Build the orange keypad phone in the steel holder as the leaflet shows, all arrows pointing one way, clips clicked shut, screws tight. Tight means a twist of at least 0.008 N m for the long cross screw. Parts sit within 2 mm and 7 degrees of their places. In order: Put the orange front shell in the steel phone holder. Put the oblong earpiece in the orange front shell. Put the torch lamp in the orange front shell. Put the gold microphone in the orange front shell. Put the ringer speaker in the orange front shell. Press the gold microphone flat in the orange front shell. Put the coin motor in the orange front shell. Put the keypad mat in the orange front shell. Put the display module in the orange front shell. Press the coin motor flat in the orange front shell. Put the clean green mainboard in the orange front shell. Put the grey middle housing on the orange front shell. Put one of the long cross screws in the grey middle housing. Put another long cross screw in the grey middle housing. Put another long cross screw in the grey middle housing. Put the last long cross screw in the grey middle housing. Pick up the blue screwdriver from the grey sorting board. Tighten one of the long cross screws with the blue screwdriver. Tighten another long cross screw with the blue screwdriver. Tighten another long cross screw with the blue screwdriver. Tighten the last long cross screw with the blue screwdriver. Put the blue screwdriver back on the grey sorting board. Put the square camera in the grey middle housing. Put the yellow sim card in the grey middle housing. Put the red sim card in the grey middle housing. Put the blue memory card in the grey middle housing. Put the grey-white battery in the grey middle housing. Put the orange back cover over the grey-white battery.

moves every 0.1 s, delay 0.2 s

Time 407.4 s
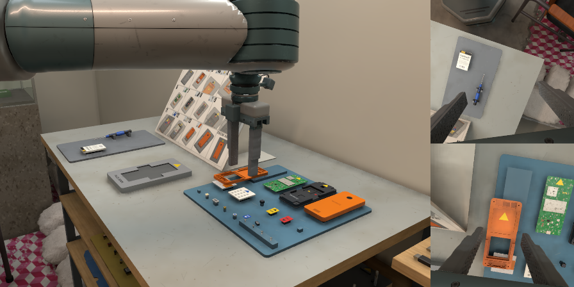C519 R519597471500600500556500417068e516511387 L388543547500600500413500549128e303481541

R497507500499500501500
R498506500e500499507
R498505499e499501505
R499502499e500499505
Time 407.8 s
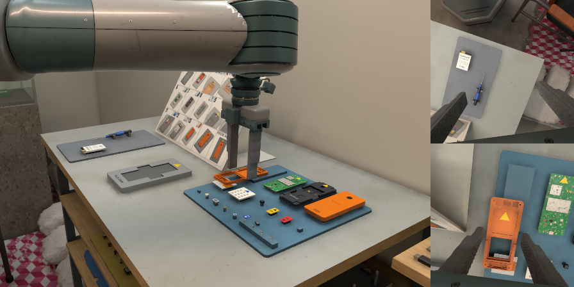C519 R518600471498600499556500417068e516512388 L388544547500600500413500549128e303481541

Re500500504
hold
hold
hold
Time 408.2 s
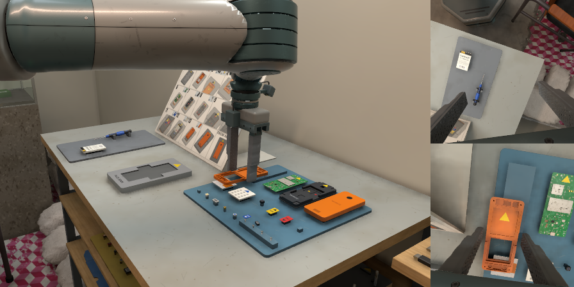C519 R518601470498600499556500417068e516512389 L388544547500600500413500549128e303481541

R498499500500500500493
hold
R499499500500500500493
R499499499
R499499499500500500493
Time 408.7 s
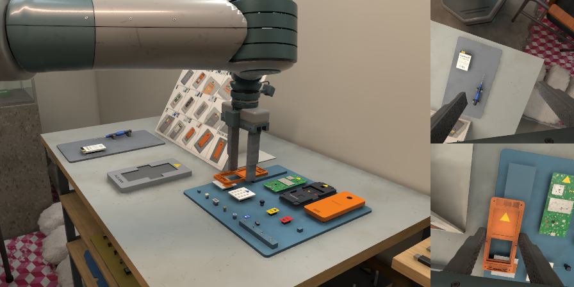C519 R518601471498600499556500417055e516512389 L388543547500600500413500549128e303481541

hold
hold
R499499499500500500504
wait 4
R497488500
